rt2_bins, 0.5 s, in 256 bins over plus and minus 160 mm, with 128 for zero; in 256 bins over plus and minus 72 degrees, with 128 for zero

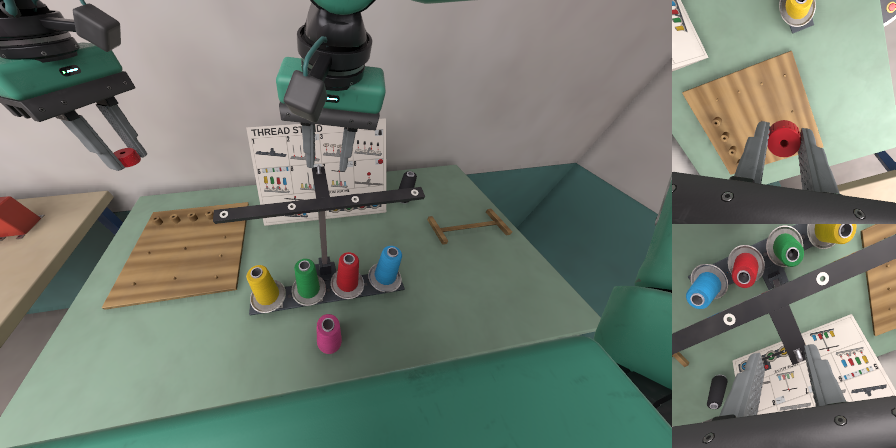R 428 -47 1136, 22 5 -98, 20 98 9, 38. L 475 247 1144, 1 -1 -100, -87 50 -1, 27. Base. Camera 133 -11 1319, 66 -11 -74, -16 -99 0

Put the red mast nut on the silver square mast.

0 122 99 139 139 143 99 166 123 62 143 128 128 128 254 128 128 128
